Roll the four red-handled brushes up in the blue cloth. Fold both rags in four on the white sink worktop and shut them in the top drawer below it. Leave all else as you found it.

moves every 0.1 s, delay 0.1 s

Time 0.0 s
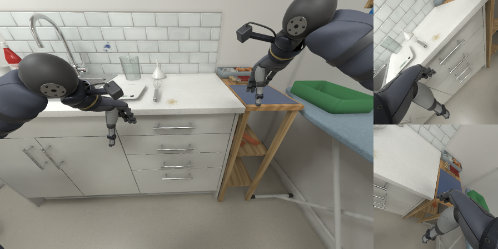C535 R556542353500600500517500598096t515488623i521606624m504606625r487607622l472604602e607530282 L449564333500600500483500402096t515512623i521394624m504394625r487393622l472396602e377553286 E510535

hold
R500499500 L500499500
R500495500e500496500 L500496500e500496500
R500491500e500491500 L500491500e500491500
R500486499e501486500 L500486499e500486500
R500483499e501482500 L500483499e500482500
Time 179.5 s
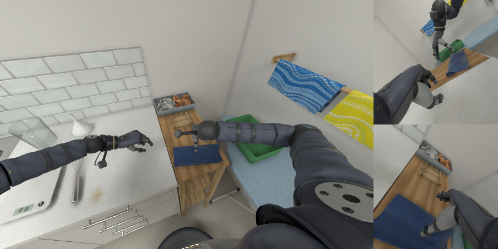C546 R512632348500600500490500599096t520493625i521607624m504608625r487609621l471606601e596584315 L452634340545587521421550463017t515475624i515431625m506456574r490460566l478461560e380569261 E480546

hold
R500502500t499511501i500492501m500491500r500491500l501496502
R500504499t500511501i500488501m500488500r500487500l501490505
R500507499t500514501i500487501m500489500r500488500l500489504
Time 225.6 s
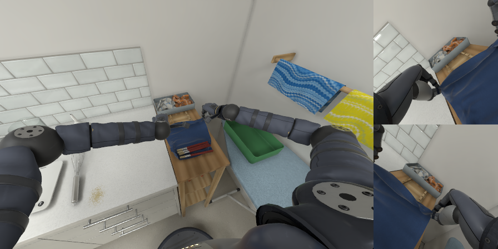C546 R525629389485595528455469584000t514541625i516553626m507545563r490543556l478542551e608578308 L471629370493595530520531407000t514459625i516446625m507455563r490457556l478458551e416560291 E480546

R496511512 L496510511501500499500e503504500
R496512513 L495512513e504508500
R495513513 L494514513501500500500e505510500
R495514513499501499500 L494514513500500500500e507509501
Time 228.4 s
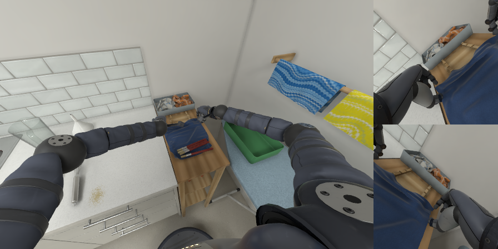C546 R521644402489597522454475586014t515526625i515568625m507543574r490540566l479539560e594584316 L466644382495597524520525405015t515474624i515432625m506457574r490460566l479461559e424570291 E480546

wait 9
R501491498 L498492499
R502483496 L497484496
R502480492499501499500 L495481493499501500500e487483499
R501483487498502498500 L494484489498503500500
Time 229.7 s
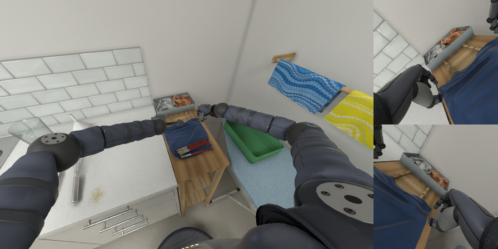C546 R522640400489597522455476586014t515526625i515568625m507543574r490540566l479539560e596583316 L465640380495597524520525405015t515474624i515432625m506457574r490460566l479461559e422568291 E480546

R499486480496502498500 L492487483498504500500
R498489474495503498500 L491490479497506499500
R497491469495504498500e509492496 L489491475496507499500
R496492465494504497500 L488492471495508500500
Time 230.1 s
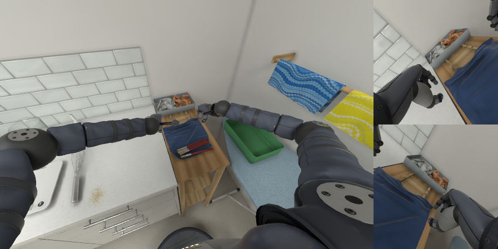C546 R522634391492598516458482589014t515526625i515568625m507543574r490540566l479539560e600580314 L462635373497598521513521403015t515474624i515432625m506457574r490460566l479461559e413561289 E480546

R496493463494504497500 L488492469495509500500
R495495462494504498500 L489493469495509499500e472484484
R494500461495503498500 L492495469496510500500e476485485
R493503462496503498500e502501498 L496498468497511500500e479488485
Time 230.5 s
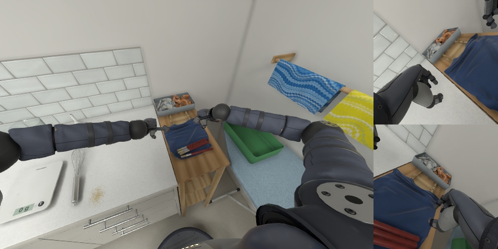C546 R520631375496600509463490592014t515526625i515568625m507543574r490540566l479539560e603578312 L457632360500599515501515401015t515474624i515432625m506457574r490460566l479461559e401555283 E480546

R494505463497503499500 L499501469497512500500
R494505464497503499500 L501502471498512500500
R494505466497503499500 L502502472498511500500
R494505469497502499500 L503502474498510500500
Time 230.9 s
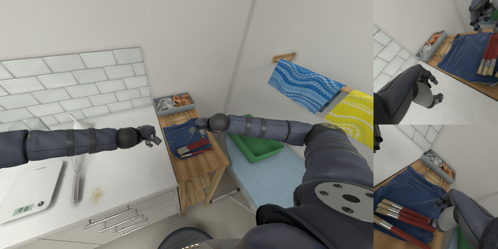C546 R517633359499600505467495594014t515526625i515568625m507543574r490540566l479539560e604579311 L457632346502599512483512402015t515474624i515432625m506457574r490460566l479461559e393551277 E480546

R495504472497502499500 L502502477498509500500
R496504474497502499500 L502503479498508501500e494494494
R496503476498502499500 L502502480499508500500e493493493
R496503479498502499500 L502501483499507500500e493495493
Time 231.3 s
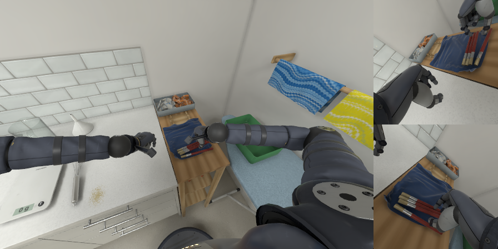C546 R515635346500600501470499595014t515526625i515568625m507543574r490540566l479539560e603582310 L459633335503600509469509405015t515474624i515432625m506457574r490460566l479461559e388550272 E480546

R497502487 L501501489499504500500
L500500497
hold
hold
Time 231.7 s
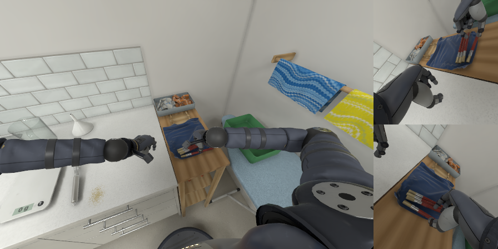C546 R515635342501600500471500596014t515526625i515568625m507543574r490540566l479539560e603583311 L459633333503600508466509406015t515474624i515432625m506457574r490460566l479461559e387549271 E480546

hold
Rt499496501i499505502
Rt499484502i499517502
Rt500472501i500529500
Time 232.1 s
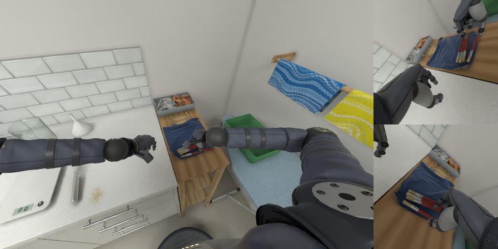C546 R515635342501600500471500596019t515524625i515572627m507543574r490540566l479539560e603583311 L459633333503600508466509406015t515474624i515432625m506457574r490460566l479461559e387549271 E480546

Rt501468498i501530497
Rt501477496i501519496
hold
hold
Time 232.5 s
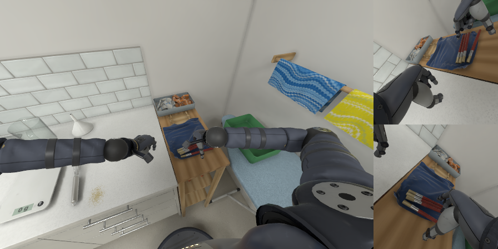C546 R515635342501600500471500596068t515490624i515602625m507543574r490540566l479539560e603583311 L459633333503600508466508406015t515474624i515432625m506457574r490460566l479461559e387549271 E480546

hold
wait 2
R500501500t500510501i500495500
R500502500t500516501i500488501
R500502499t500516498
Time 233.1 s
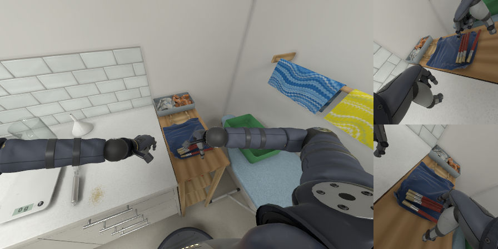C546 R515636342501600500471500596061t515494624i515597626m507543574r490540566l479539560e603583311 L459633333503600508466509406015t515474624i515432625m506457574r490460566l479461559e387549271 E480546

R500502499t500512492i500495498
R500503500t500513483i499494489
R500503500i500490484
R500503500t500511491i501490485
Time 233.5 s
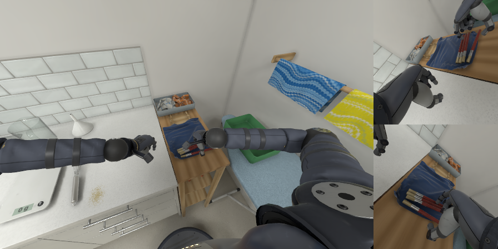C546 R515637342501600500471500596035t516513612i515584620m507543574r490540566l479539560e603583310 L459633333503600508466509406015t515474624i515432625m506457574r490460566l479461559e387549271 E480546

R500504500t501510497i502490491
R500504500500500501500t501511499i501490497
R500503500i501494499
R500503500t501504500i501495500
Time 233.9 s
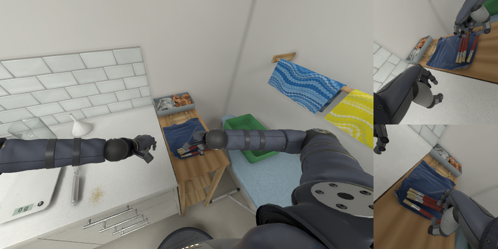C546 R515638342500600500471500596016t517526607i517571608m507543574r490540566l479539560e603584310 L459633333503600508466508406015t515474624i515432625m506457574r490460566l479461559e387549271 E480546

R500503500t500498500i500499500
R500503500t500498499i501494498m500500499r500500499l500500499
R500503499t500498500i500497500m500500501r499500500l500500499
R500502499t500503499i500496499m499500500r500500499
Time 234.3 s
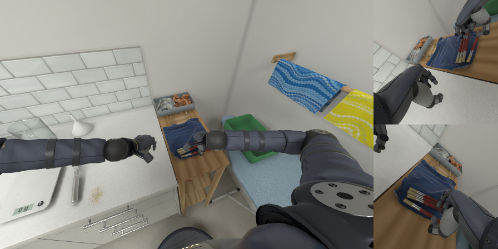C546 R515640342500600500471500596013t517526606i518566607m507543573r490540566l479539559e603584310 L459633333503600508466509406015t515474624i515432625m506457574r490460566l479461559e387549271 E480546

R500502500t501511497i501491497m500500498r500500498l500500498
Rt500502500i500498500m500501500r501500500l500500501
Ri499503502m500500501r500500501
hold
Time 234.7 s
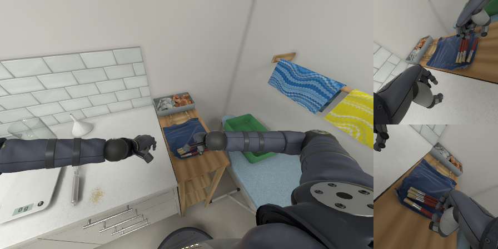C546 R515640342500600500471500596008t517530606i518562607m506544573r490540565l478539559e603585309 L459633333503600508466508406015t515474624i515432625m506457574r490460566l479461559e387549271 E480546

hold
Ri500501500
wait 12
Rt500499501i499501502
Rt501494509i498509511
Rt502482517i497524517
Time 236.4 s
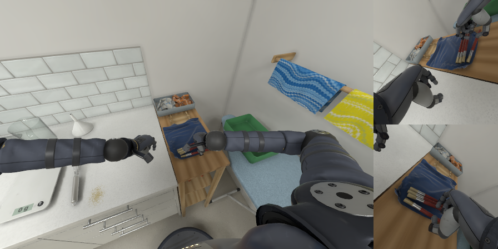C546 R515640342500600500471500596012t517528607i517567610m506543574r490540566l478539560e603585310 L459633333503600508466509406015t515474624i515432625m506457574r490460566l479461559e387549271 E480546

Rt501470516i498532513
Rt499470508i500525504
Rt497479500i501514498
Rt497489497
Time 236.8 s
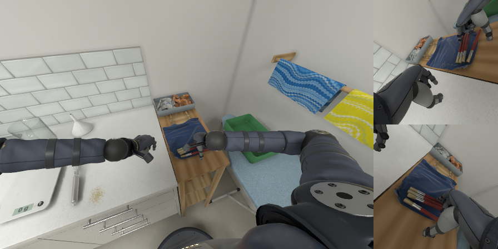C546 R515640342500600500471500596062t518495625i515601625m506543574r490540566l478539560e603585309 L459633333503600508466509406015t515474624i515432625m506457574r490460566l479461559e387549271 E480546

Rt498495499
hold
hold
Rt500513502i500492501
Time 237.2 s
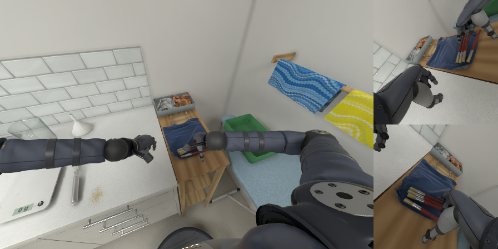C546 R515640342500600500471500596071t515487623i515603624m506543574r490540566l478539560e603585309 L459633333503600508466509406015t515474624i515432625m506457574r490460566l479461559e387549271 E480546

Rt500514502i500488501
Rt500513501i500490500
Rt500508500i500495499
Rt500506499i500492499
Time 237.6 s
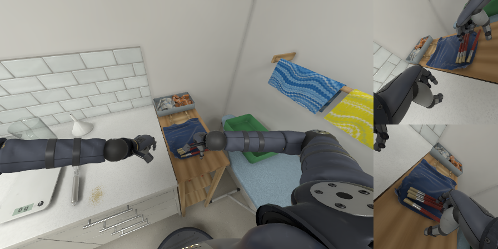C546 R515640342500600500471500596049t515503625i515590626m506543574r490540566l478539560e603585309 L459633333503600508466509406015t515474624i515432625m506457574r490460566l479461559e387549271 E480546

Rt500508500i500490500
Rt500510500i500489500
Rt500511500i500488500
Rt500509500i500488500
